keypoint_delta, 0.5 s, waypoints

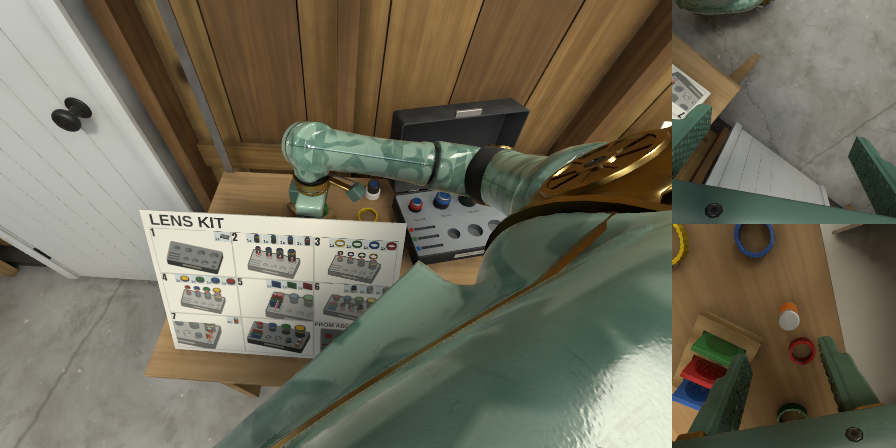R -41 535 382, 0 100 1, -13 1 -99, 54. L -414 318 -12, 0 100 -1, -91 0 -42, 110. Base. Head -42 55. Camera 1445, 0 82 57, 100 0 0

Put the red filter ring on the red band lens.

R502500500499500501499500501 L502499501499500499499501499 B505509525 E501500
